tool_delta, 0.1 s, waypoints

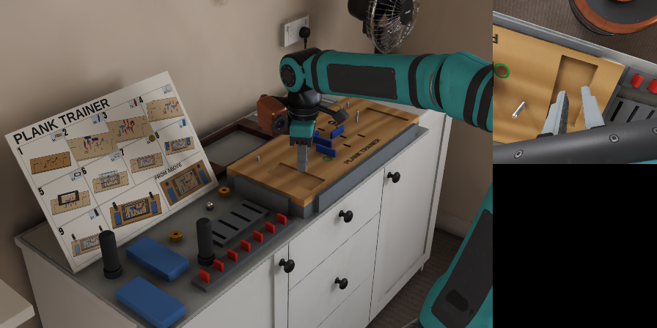R 109 683 1170, 0 100 1, -19 1 -98, 20. Camera 792, -1 50 86, 100 3 0

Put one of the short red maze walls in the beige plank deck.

R474591509499500547500
